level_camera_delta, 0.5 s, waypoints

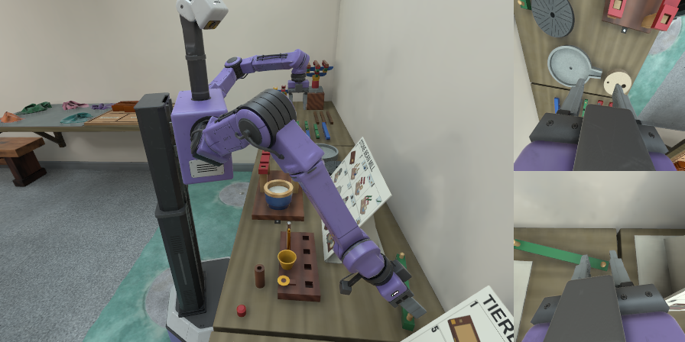R 335 581 405, 68 73 -9, 2 -15 -99, 38. L 180 352 1280, 0 100 0, -100 0 8, 54. Base. Camera 1434, -2 47 88, 100 4 0

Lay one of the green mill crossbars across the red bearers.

R514481537468457540500 L500500500500500500500 B500500500
